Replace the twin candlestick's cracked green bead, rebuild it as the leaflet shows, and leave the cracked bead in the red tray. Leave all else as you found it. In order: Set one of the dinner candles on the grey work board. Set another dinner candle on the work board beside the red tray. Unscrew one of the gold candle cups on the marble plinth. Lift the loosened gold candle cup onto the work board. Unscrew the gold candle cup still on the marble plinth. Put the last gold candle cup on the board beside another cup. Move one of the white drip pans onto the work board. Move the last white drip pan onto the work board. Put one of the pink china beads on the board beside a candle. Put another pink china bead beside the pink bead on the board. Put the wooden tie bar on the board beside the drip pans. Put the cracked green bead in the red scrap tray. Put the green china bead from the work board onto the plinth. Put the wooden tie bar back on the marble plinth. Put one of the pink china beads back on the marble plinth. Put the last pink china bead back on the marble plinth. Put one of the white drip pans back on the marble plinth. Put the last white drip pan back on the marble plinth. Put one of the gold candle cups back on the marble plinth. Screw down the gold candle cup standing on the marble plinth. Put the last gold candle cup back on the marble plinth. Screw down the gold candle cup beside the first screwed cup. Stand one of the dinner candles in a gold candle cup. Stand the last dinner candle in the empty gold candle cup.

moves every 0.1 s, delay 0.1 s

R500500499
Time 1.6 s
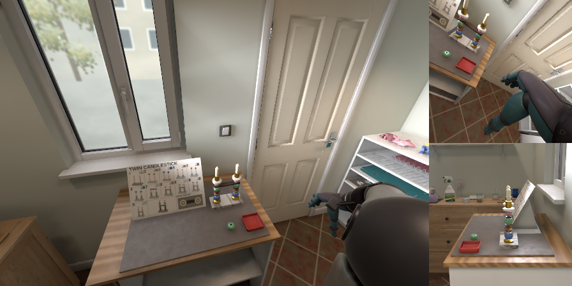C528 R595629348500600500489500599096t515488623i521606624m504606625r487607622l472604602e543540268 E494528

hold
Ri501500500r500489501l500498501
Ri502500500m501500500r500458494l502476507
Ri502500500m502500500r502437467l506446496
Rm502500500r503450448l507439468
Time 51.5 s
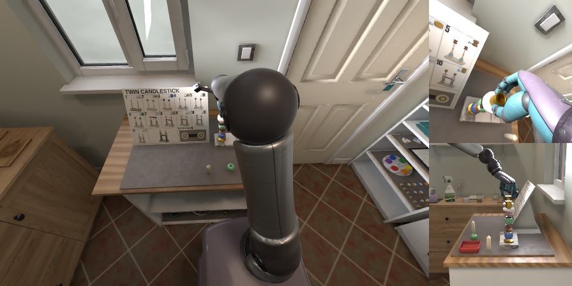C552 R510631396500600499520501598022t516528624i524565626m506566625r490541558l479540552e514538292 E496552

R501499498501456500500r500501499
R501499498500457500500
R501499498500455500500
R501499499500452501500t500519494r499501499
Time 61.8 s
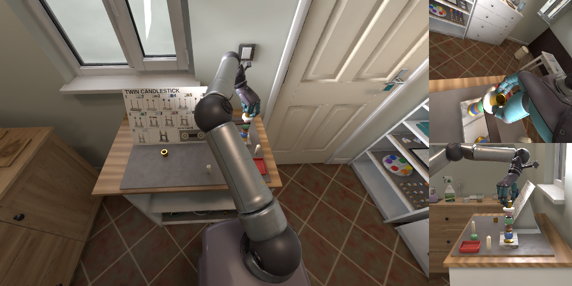C552 R540632398500600500577500437024t515527624i523567625m506567625r490540565l479539559e499573327 E496552

Rt502523492i499489497m500489496r500500497l500500498
Rm500489496l500500498
R501500498r500500497l500500498
R501501498500498500500l501501498
R501502498500493500500r500501497l500501498
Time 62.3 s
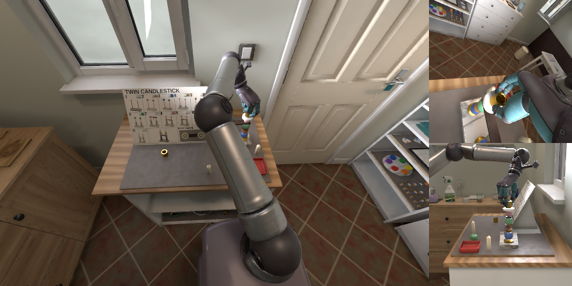C552 R540632398500600500577500437022t515528624i524565625m506565625r490540560l479540555e499573327 E496552

R502502498500486500500
R502502499500476500500r500501498l500501498
R502502499500466501500
R502502499500458500500
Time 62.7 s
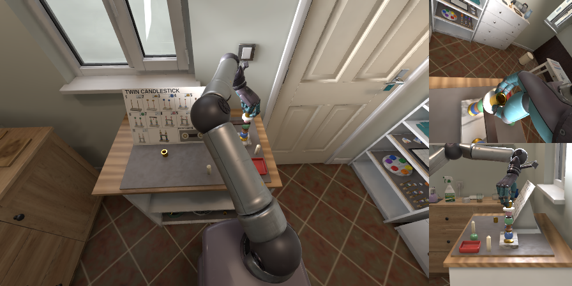C552 R540632398500600500586500448022t516528624i524565625m506565624r490541558l478541552e497570323 E496552

R502502499500453500500r500501499
R501502499500459500500
R501502499500474500500
hold
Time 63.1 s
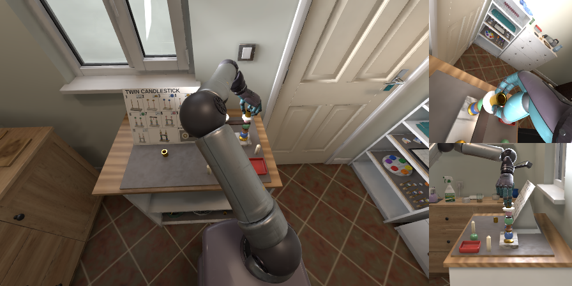C552 R540632398499600500600501495022t516528624i524565625m506565624r490542556l479541552e494560312 E496552

hold
hold
hold
R502502499500484500500
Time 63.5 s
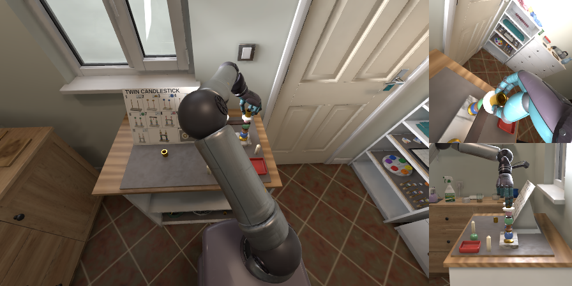C552 R540632398500600500600500505022t516528624i524565625m506565624r490542556l479541551e494558310 E496552

R502501499500468500500t500522493i498491497m500491497r499501499l500500499
R502501498500452500500
R502501499500443500500
R502502498501437500500
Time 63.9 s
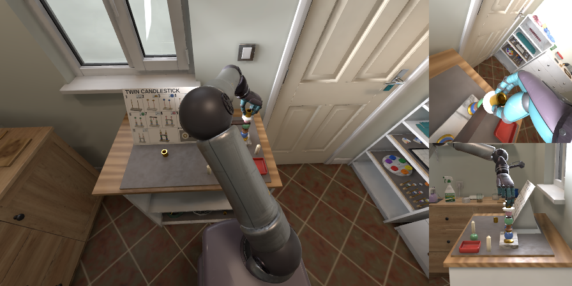C552 R540632398500600499594501534022t515528624i524565624m506565624r490543556l478542551e497552304 E496552

R502502498501437501500
R501501498501444500500
R501501499501452500500t500521493m500492497
R501501499501457500500i499491498
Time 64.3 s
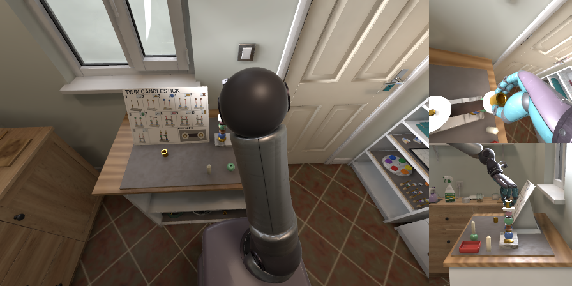C552 R540633398499600499548502588022t516528624i524565624m506565624r490543556l478542551e517539296 E496552

R501501499501459500500
R502501499501460500500
R501500499501461500500
R501501499501457501500
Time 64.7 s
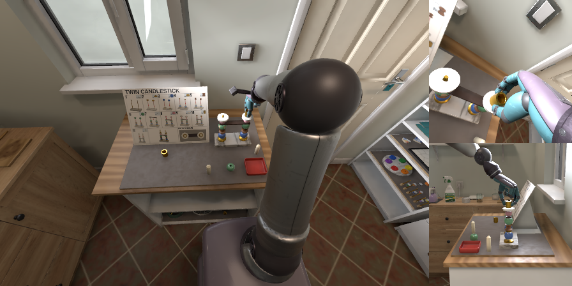C552 R540632398500600499501501600022t516528624i524565625m506565624r490543556l478542551e536536295 E496552

R501500499501449501500
R501500499501441502500
R501499500501437502500
R501499500501435502500
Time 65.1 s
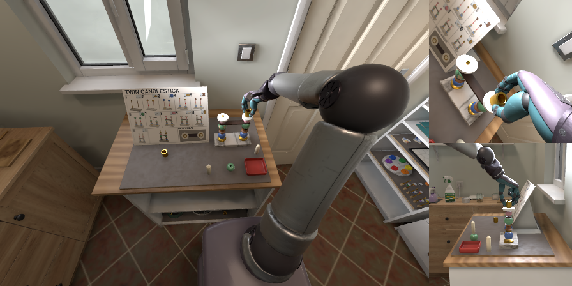C552 R540633398501600499447501585022t515528624i524565625m506566624r490543556l478542551e555540298 E496552

R501499500501435501500
R501499499500435501500
R500499499500435501500
R500499499500438501500
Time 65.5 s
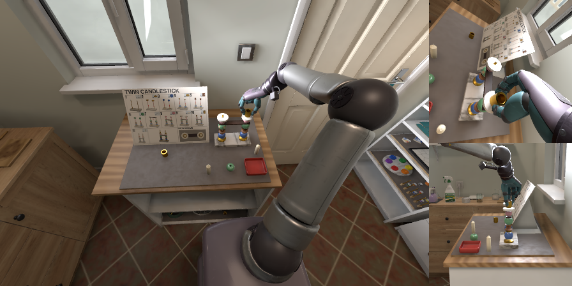C552 R540632398501600500403501525022t515528624i524565625m506566625r490543556l478542551e569553311 E496552

R500499499500444501500
R500499499500463500500t500511497i499495498m500495498
R500499499500496500500t500501500i500499500m500499500
R500499499500528500500t500498500i500502500m500502500
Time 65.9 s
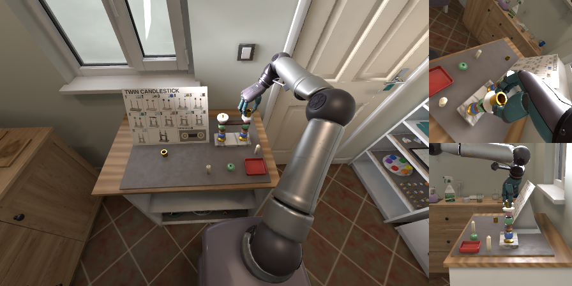C552 R540632398500600500408500461023t515528624i524566625m506566625r490543556l478542551e568568325 E496552

R500499498500552500500t500496500i500504500m500504500e506460461
R501499498500564500500i500504500m500504500
R501499499500569500500i500502500
R501499499500570500500t500498500i500501500r500499504l500499503
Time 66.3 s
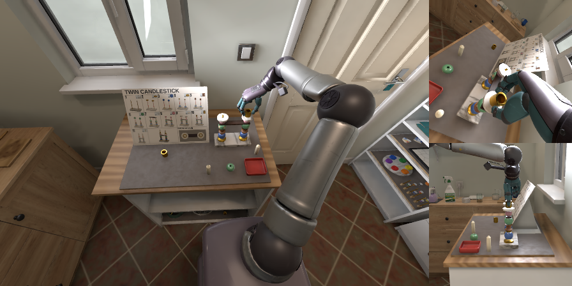C552 R540632398500600500400500506030t515524624i524569625m506570625r490543556l478542551e569557315 E496552

R501500499500570500500i500501500m500501500
R501499499501568500500r500498507l501498506
R500499498501562500500i499501500l501499503
R500499499501555500500m500501500r500500504
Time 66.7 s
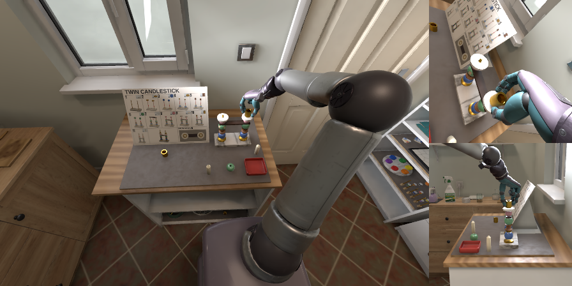C552 R540633398500600498437501577033t515522624i524571625m506571625r490541560l478540554e559542300 E496552

R500498499501549500500r500500502l500500502
R500498500501545499500r500500502
R500497500501542499500r500500502
R499498500501541499500r500500502l501500502
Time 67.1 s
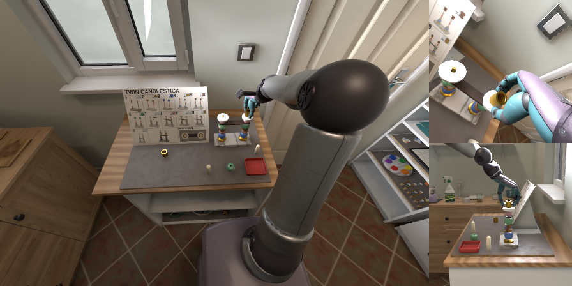C552 R540633398499600498493502600034t515522624i523571625m506572625r490541564l478539558e540536295 E496552

R500498499501543499500
R500498499501545499500
R500497500501548499500
R500497500500555498500
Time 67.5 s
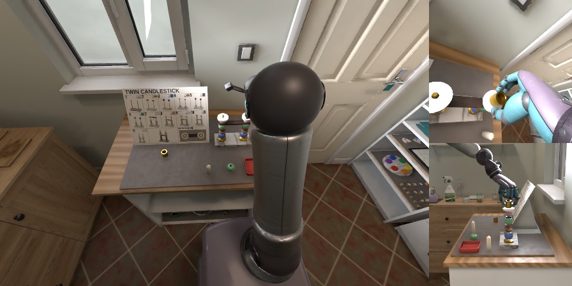C552 R540633398499600499542502591034t515522624i523571625m506572625r490541566l479539559e521538295 E496552

R500497501500562498500
R500497500500567498500
R499497500500570498500t500504500i500494500m500496500
R499498499500570499500i500491500
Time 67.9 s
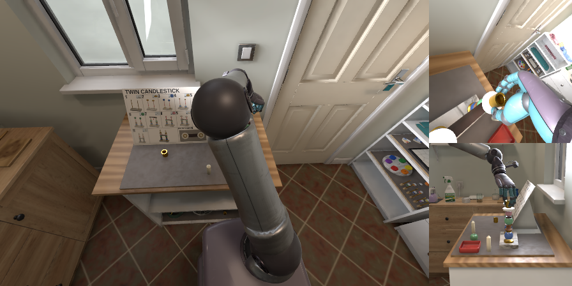C552 R541632398499600500591501542034t515522624i523571625m506572625r490541566l479539559e501548303 E496552

R499499499499569499500t500500501i500497500m500496500
R500500499499563500500t500498500i500496500m500496500
R500501498498549500500i500501500m500496500
R500500498499516500500t500501500m500498500
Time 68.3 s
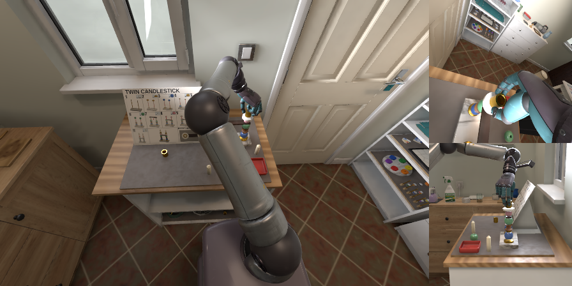C552 R541632398500600501593501463028t515523624i523565625m506567625r490541566l479539559e496565319 E496552

R499499498499481500500t501510498i500498499m500497499r500500498l500500499
R499498498500453500500t502519496i499493498m500494497r500500497l500500497
R500499498500439500500t502522494i499490497m499491496
R501499498500433500500t500520494m499491496r500500497l501501497
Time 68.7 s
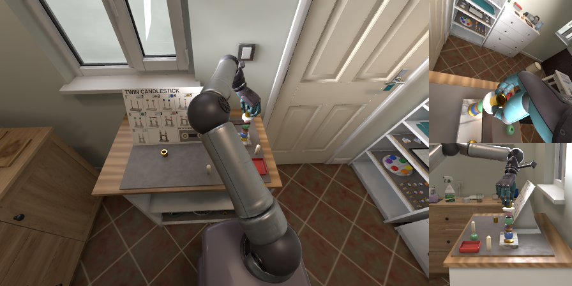C552 R540632398500600500594501467024t516526624i524565625m506565625r490541565l479539558e496565318 E496552

R501499498500430500500t500520494i498489497m500490496r500500497
R501499498500429499500t499520494i498489497l501501498
R501499498501431499500r500500497l500500498
R501500498501438499500l500500498
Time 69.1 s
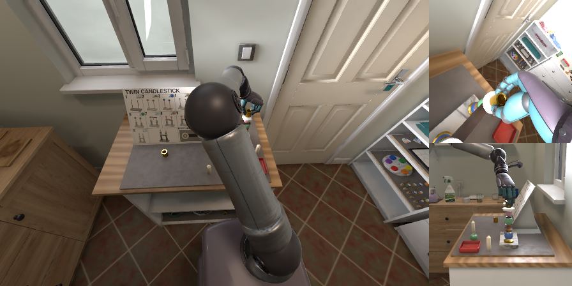C552 R541632398499600499589501545022t517527624i523564625m506565624r490541561l479540555e501548302 E496552

R501500498501446500500
R501500498501452500500r500501497l500501498
R502499498501456500500
R502499498501459500500
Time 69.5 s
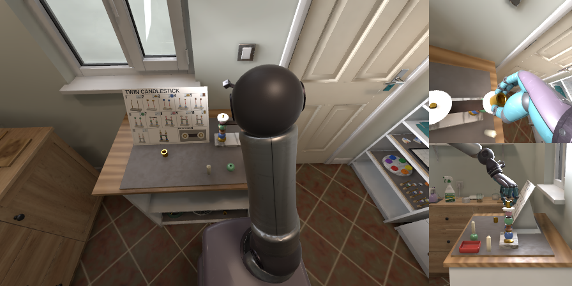C552 R540632398499600499541501591022t517527624i524564625m507565624r490541559l479541553e520538295 E496552

R502499498501460500500
R502499498500459500500t498520494r500501499l500501499
R502499498500456500500
R502499499500452501500
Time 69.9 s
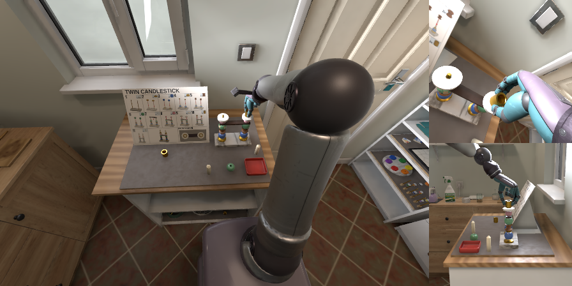C552 R540632398500600499494501600022t516527624i524564625m507565624r490542557l478542551e540536294 E496552

R502499499501446501500
R502499499501439502500
R502498500501433502500e549536535
R502498500500430502500
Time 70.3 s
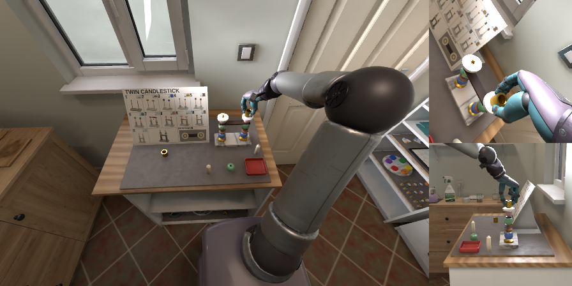C552 R540632398501600499437501578022t515527624i524564625m507565624r490542556l478542551e559542299 E496552

R502498500500429502500
R502499500500430501500
R502499500500434501500
R502499500500440501500
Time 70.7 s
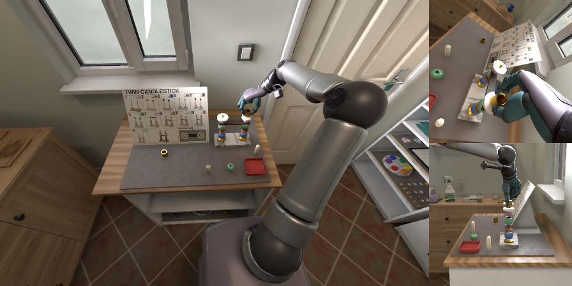C552 R539632398501600500400501506022t515527624i524564625m507565624r490542556l478542551e569557315 E496552

R502499500500456501500
R501499500500475501500
hold
hold
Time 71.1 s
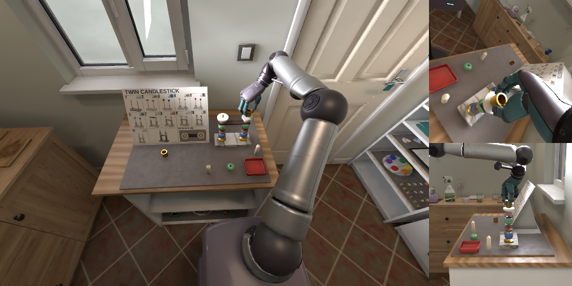C552 R540632398500600500412500452022t515527624i524564625m507565625r490542556l478542551e566569327 E496552

hold
R501499500500502500500t501519494m499490497r499501499
R500499500500516500500t500509498i499495499m500495499r500501500
R500499500500534500500t500499500i500501500m501500500r500499500
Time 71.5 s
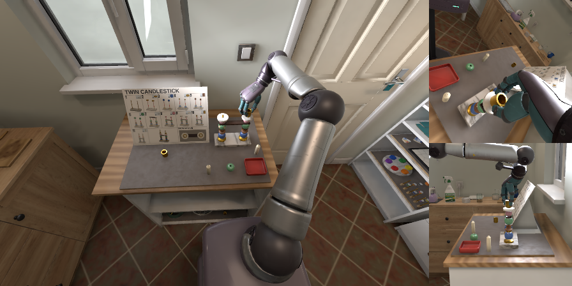C552 R540632398500600500413500450022t515527624i524564625m506565625r490542556l478542551e566570328 E496552

R500499500500551500500t500498500i500502500m500502500r500499500
R501499500500562500500t500496500i500504500m500504500
R501499499500568500500t500496500i500503500m500504500
R501499499500570500500
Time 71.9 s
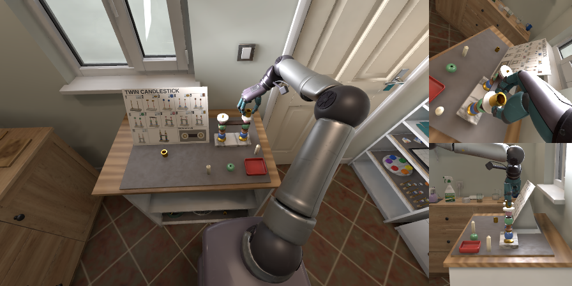C552 R540632398500600500400500498028t515524624i524567625m507568625r490542556l478542551e569559317 E496552

R501499498500570500500t500499500i500503500m500502500r500500503l500499501
R501499498501569500500r500499504l501497503
R501499498501564500500i500502500r500499507l501498506
R501499499501558500500l500499504
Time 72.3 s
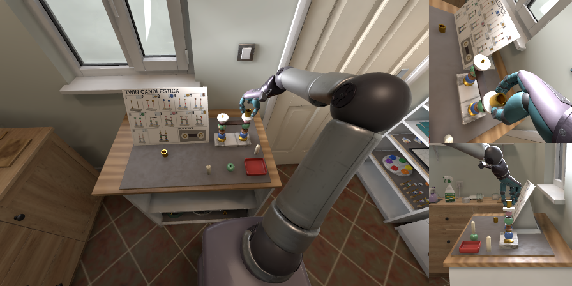C552 R540632398501600499431501572034t514522624i524570625m507571625r490541559l478541552e561544301 E496552

R501499499501552500500r500500504l500500502
R501498500501547500500m499501500r500500502l500500502
R500498500501543500500r500500502
R500497500501541499500
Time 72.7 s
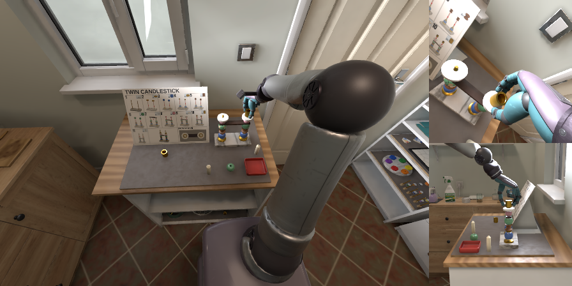C552 R540633398500600499488501599035t515522624i524571625m507571625r490541564l478540556e543537295 E496552

R500498499501542499500l500500502
R500498499500544499500
R501498500500546499500
R501497500500552499500l501499501
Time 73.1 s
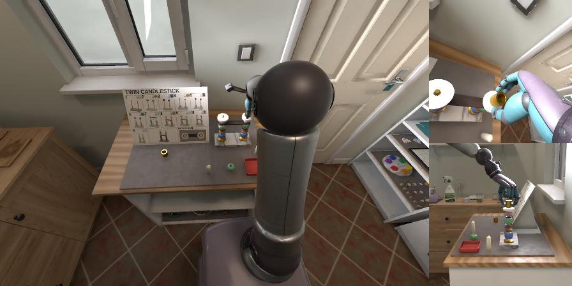C552 R540633398499600499537501593035t515522624i524571625m506572625r490541566l478540559e523537295 E496552

R501497500500560498500e434535522
R500497500500566498500
R499497500500569498500t500502500i500498500m500498500
R499498500500570498500t500504500i500495500m500495500
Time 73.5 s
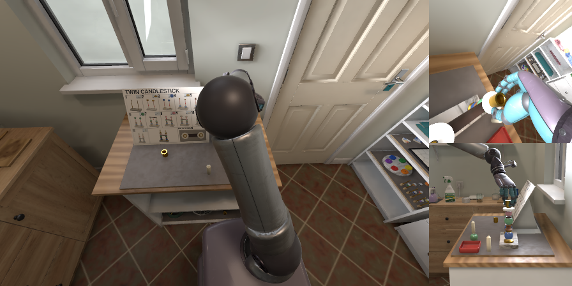C552 R541632398498600500587502550035t515522624i524571625m506572625r490541566l479539560e503547301 E496552

R500499499499570499500t500504500
R500500499499566499500t500504500i500495500m500495500
R500500498498558500500t501498500i500496500m500495500
R500500498498530500500t501503499i499499499m500499499l500500499
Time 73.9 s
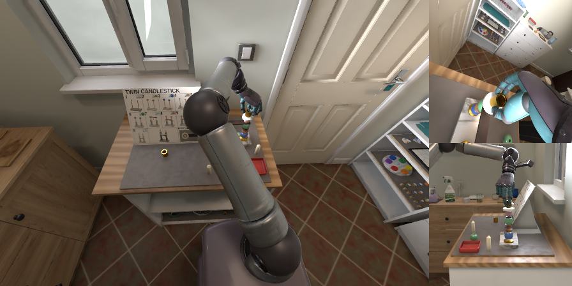C552 R541632398500600501596501470027t514525624i524566625m506567625r490541566l479539560e496564317 E496552

R500500498499495500500t501512497i499496498m500495497r500500498l500501498
R499499498499463500500t502521494i499492497m500491496r500500497l501500497
R500499497500444500500t502521494i499491497m500490496r500500497l501500497
R500499498500435500500t500520494i499490497m500490496r500500497l501500497
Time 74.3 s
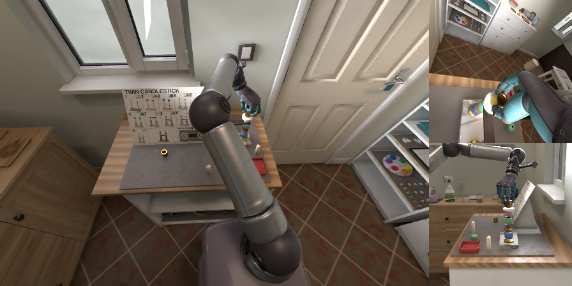C552 R540632398500600500592500461023t516527624i524564624m506566625r490541564l479539558e496566320 E496552

R501499498500431500500m500490496r500500497
R501499498500429499500r500500497l500500498
R501499498500429499500t498520494i498491498r500500497l500500498
R501499497501434499500
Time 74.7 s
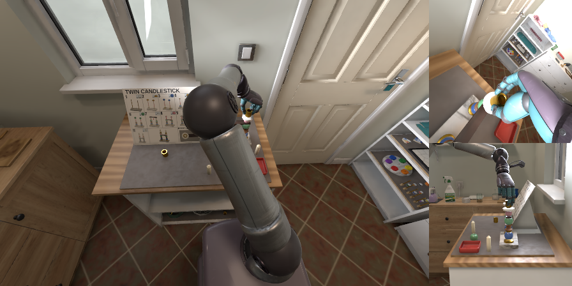C552 R540632398499600500593501537022t517527624i524563624m506565624r490540560l479539555e500550303 E496552

R502499498501442500500m499491497r500501497l500501498
R502500498501449500500
R502500498501454500500
R503499498501457499500r499501499l500501499
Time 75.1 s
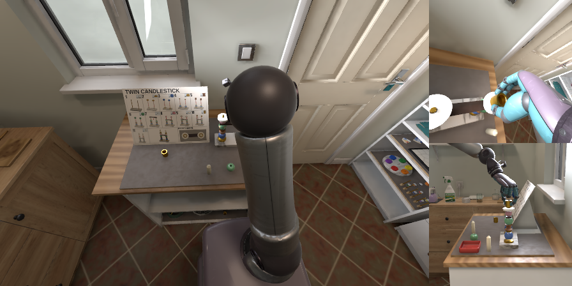C552 R540632398499600499545501589022t517528624i524563625m506565624r490541557l479540552e519538295 E496552

R503499498501458500500
R503499499501458500500
R503499499500456500500t497519494r500502499l500501499
R503499500501453500500
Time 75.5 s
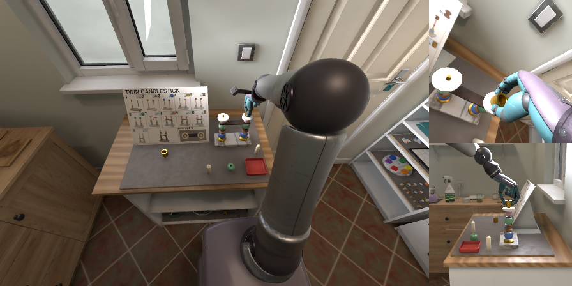C552 R540632398500600499496501600022t517528624i524563625m506566625r490542556l478541551e539536294 E496552

R503499500501447501500
R504498500501440502500
R503498501501434502500
R503498501501431502500
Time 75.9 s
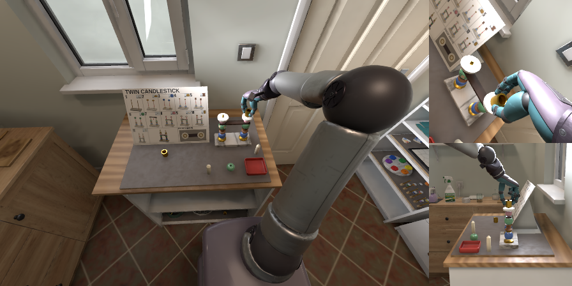C552 R539632398501600499440501580022t516528624i523563625m506566625r490543556l478542551e557541299 E496552

R503499501501430501500
R503499501500429501500
R502499500500432501500
R502499500500438501500
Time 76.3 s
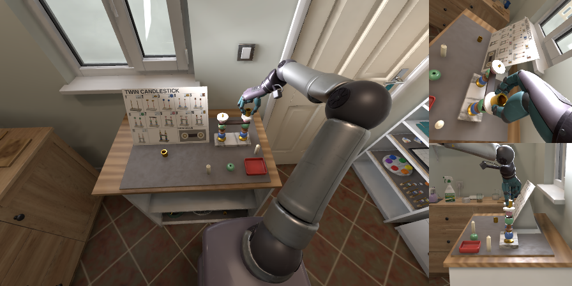C552 R539632398501600500401501511022t516528624i523563625m506566625r490543556l478542551e569556314 E496552

R501499499500460501500t498511497i499495498m500495498
R501499499499494500500t500501500i500499500m500499500
R500499499499528500500t500498500i500502500m500502500
R500499500500551500500t500496500i500504500m500504500
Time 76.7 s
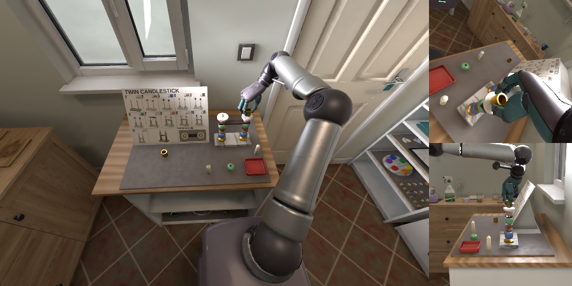C552 R540632398500600500408500461023t516527624i524564625m506566625r490543556l478542551e568567325 E496552

R501499500500564500500t499496500i499503500m500505500
R501499499500568500500m500503500
R501499498500570500500t500499500i500503500r500499501l500500501
R501500498501570500500i500503500r500498504l500498504
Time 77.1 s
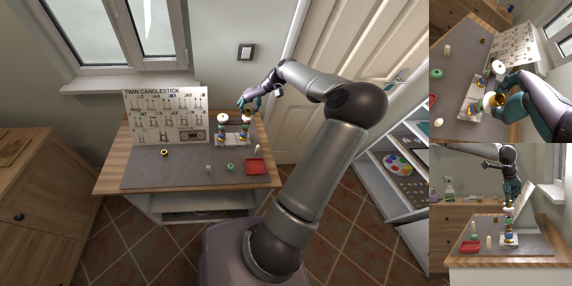C552 R539632398500600499404501526032t516523624i523568625m506571625r490543556l478542551e569554311 E496552

R501500498501568500500m500501500r500499503l500499503
R501500498501561500500t499499500i500502500r500498506l501499504
R501499499501555500500m501501500r500499504
R501498500501550500500r500500504
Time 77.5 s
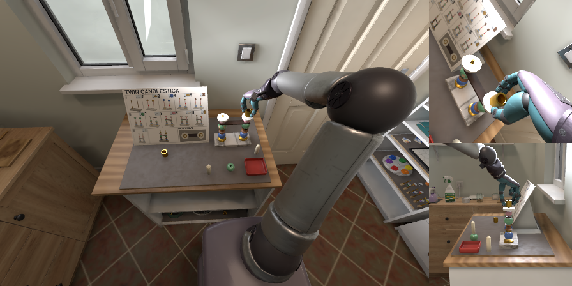C552 R540632398500600499452501588034t516522624i523571625m506572625r490541560l478541554e555540298 E496552

R501498500501545500500r500500502l500500502
R500497499501542499500r500500502
R500498499501541499500r500500502l500500502
R500498499500543499500r500500502
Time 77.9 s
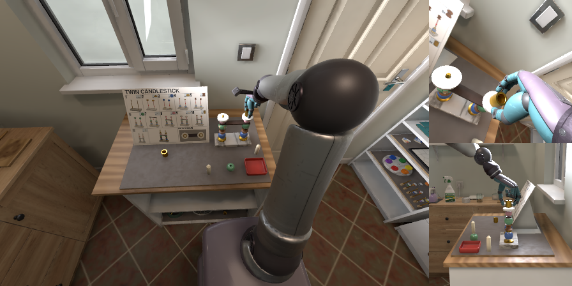C552 R540632398499600499506501600035t515522624i523572625m507572625r490541564l478540557e536536294 E496552

R501498500500545499500
R501497501500548499500r500499501e435519511
R501498500500555498500l500499501
R500497500500562498500
